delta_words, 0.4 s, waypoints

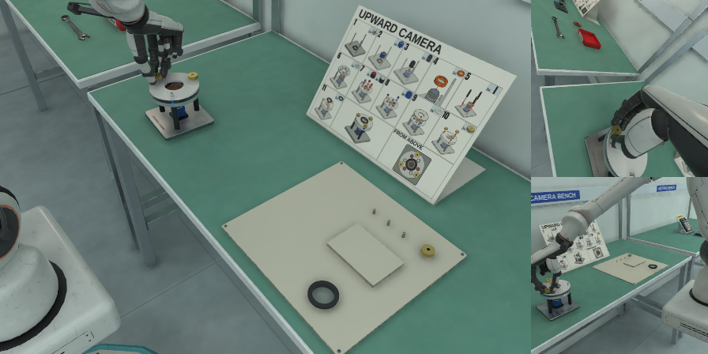R -278 599 1034, 0 100 -1, 27 1 96, 16, tips 21 48 176, 34 84 178, 9 85 178, -14 61 80, -31 59 72. Camera 720, 0 68 73, 100 0 0

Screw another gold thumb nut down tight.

R up 3 away 1 cw 16 close 14t502511497i499495498m500496498r500500500l501500500
